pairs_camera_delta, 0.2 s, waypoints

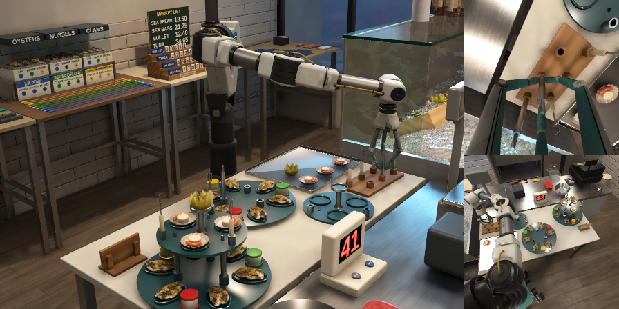R 539 42 1957, 2 93 36, -76 -22 61, 9, tips 0 -10 199, 10 6 199, -10 6 199. Base. Camera 820, -2 -93 -36

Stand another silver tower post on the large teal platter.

position x=+0 y=-12 z=-5 rotation rx=+0.0 ry=+0.0 rz=+0.1 grip=-9 thumb thumb_x=+0 thumb_y=+9 thumb_z=-3 index index_x=-12 index_y=-7 index_z=-5 middle middle_x=+12 middle_y=-7 middle_z=-5 | base forward=+0 left=+0 turn_left=+0.0
